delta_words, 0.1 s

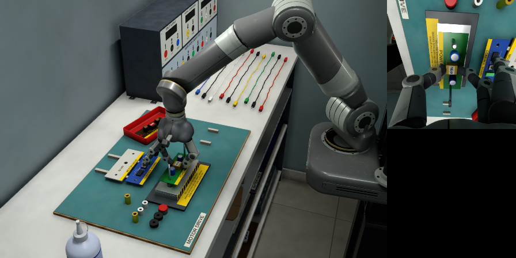R -60 892 1151, 1 100 0, -93 1 36, 22, tips 0 -23 175, 30 99 175, 0 22 178, -30 94 177. Base. Camera 992, -1 55 83, 100 1 0

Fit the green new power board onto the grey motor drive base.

R down 9 tipaway 0 close 15t500510497i500500500m500485494r500500500 B500500500
